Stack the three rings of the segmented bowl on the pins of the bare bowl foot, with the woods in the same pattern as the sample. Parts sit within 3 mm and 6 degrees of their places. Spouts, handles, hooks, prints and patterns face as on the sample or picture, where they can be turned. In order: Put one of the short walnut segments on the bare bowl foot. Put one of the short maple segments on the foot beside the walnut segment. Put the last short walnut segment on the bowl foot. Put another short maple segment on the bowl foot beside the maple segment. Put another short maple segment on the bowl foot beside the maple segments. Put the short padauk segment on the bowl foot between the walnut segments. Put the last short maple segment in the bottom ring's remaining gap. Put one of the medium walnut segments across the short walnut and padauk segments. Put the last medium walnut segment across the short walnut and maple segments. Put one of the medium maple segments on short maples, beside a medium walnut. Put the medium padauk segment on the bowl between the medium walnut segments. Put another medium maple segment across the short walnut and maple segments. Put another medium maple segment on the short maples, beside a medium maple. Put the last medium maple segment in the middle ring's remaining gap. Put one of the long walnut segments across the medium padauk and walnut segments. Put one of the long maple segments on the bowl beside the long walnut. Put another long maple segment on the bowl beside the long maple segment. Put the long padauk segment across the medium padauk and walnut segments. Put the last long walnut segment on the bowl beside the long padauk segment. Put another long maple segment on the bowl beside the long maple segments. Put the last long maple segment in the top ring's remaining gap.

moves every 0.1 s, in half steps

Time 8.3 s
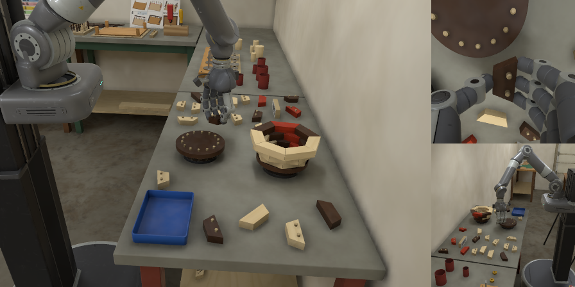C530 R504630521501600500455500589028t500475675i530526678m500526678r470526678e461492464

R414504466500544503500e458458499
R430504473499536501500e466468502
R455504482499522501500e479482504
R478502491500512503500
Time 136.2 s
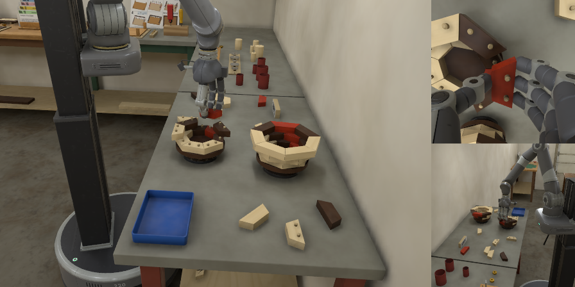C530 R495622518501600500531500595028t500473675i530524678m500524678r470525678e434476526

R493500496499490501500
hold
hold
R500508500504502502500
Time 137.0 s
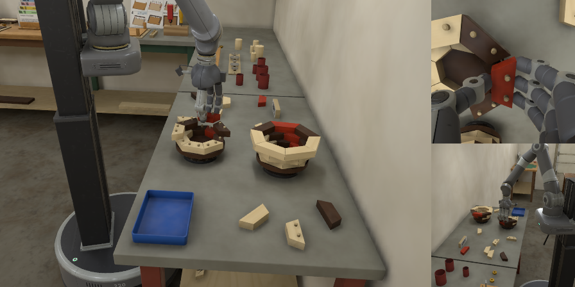C530 R494627517500600502528498596028t500473675i530524678m500524678r470525678e435479522

R497512494
R497510494
R500510497
R501510499
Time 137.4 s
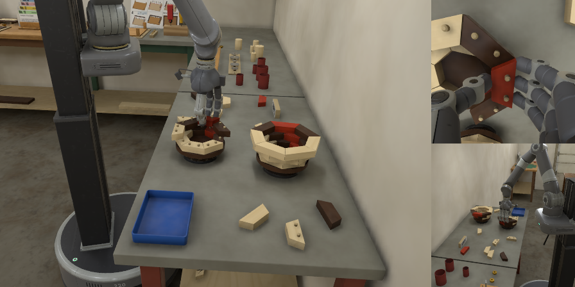C530 R494629516500600502528498596028t500473675i530524678m500524678r470525678e436480521

R500510500
R499512501t500526489r500485495
R499514501
R500516500
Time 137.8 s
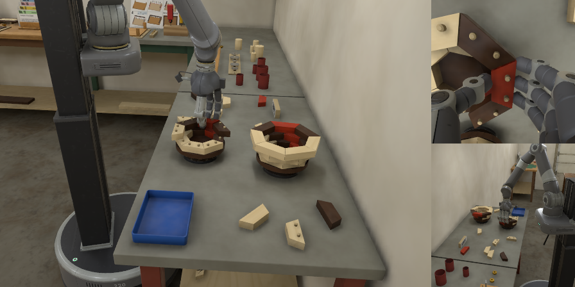C530 R494631516500600502528498596028t500474675i530524678m500524678r470525678e438481520

R500514500
R499512499
hold
R499506501501500501500
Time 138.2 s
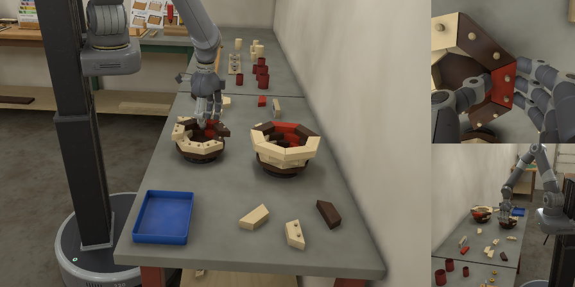C530 R494632516500600502528498596027t500474675i530524678m500524678r470525678e438481520

R499502501
R499502501
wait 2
R500500500t500514496i500492498m500492498r500493498
Rt500499500i500499500m500499500r500499500
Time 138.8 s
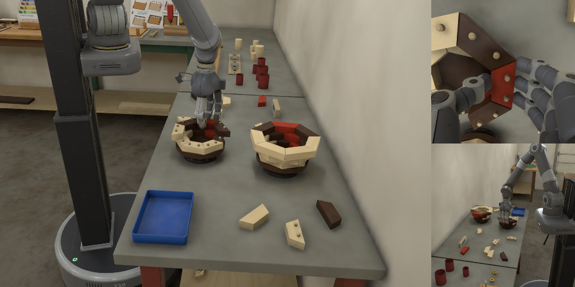C530 R494632516500600503528497596028t500473675i530524678m500525678r470525678e438482519

R499498501t500499500i500501500m500501500r500501500
R499496501t500498500i500503500m500503500r500503500
R497490500t500497500i500504500m500504500r500504500
R497482503500498500500t500492500i500509500m500509500r500508500
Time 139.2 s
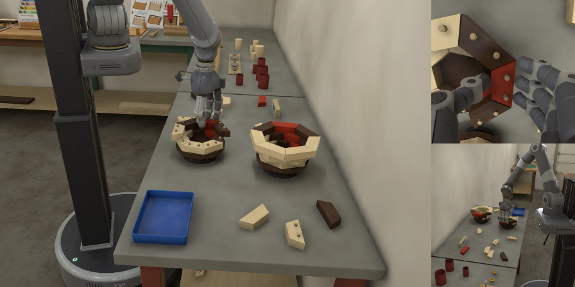C530 R494630516500600503528498596035t500469676i530528678m500528679r470528678e437481520

R490468510500496500500t500488500i500512500m500511500r500511500
R480454519500494500500t500491500
R467446532497490500500
R458446540497486500500
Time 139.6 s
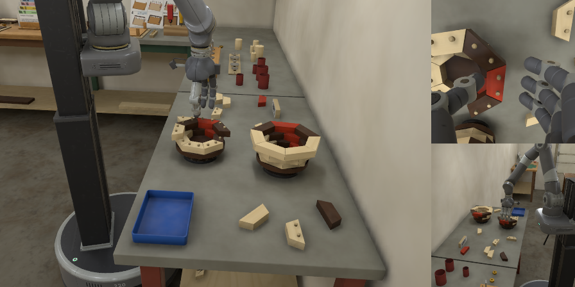C530 R488620522500600501522499598055t500460676i530538678m500538679r470538678e430474528

R457454541497486500500
R461464537499488501500e458470554
R473478526501492501500
R486488514501496501500
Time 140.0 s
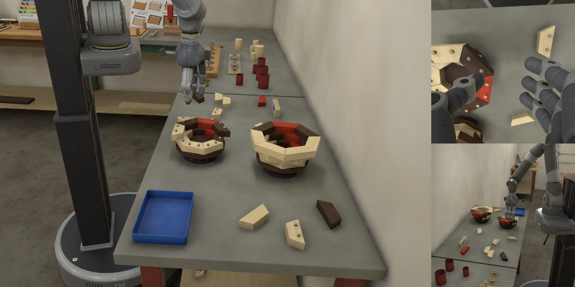C530 R481613529500600500514500599055t500459676i530539678m500538679r470539678e420467540

R494496506
R499500501500498500500
hold
hold
hold
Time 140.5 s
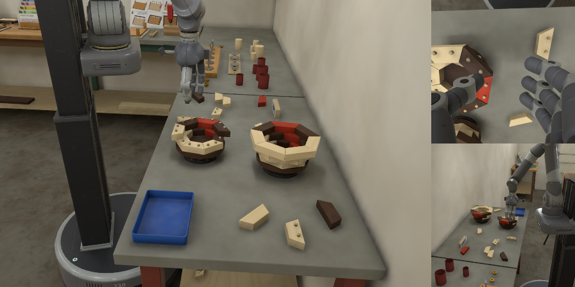C530 R480613529500600500513500599055t500459676i530539678m500538679r470539678e420466542

B500500504
B500500511
B500500520
B500500529
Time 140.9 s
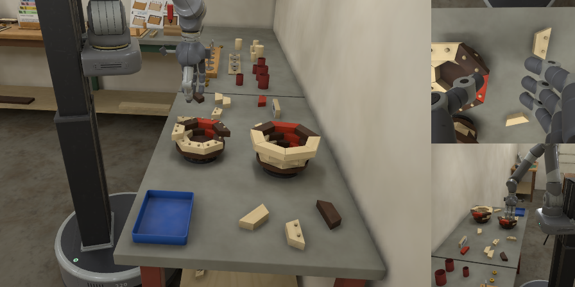C530 R481613532500600500509500600055t500459676i530539678m500538679r470539678e420466543

R501500501 B500500536
B500500543
B500500549
B500500555
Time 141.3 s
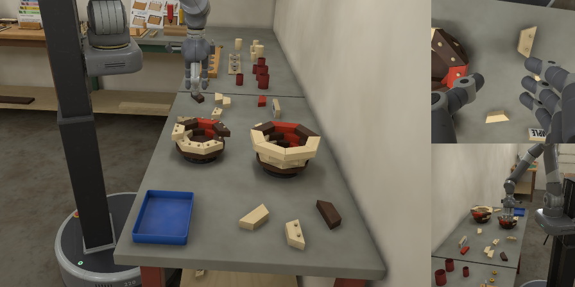C530 R485613544500600500496500600055t500459676i530539678m500538679r470539678e423466547

R499500501 B500500561
B500500566
B500500570
B500500574
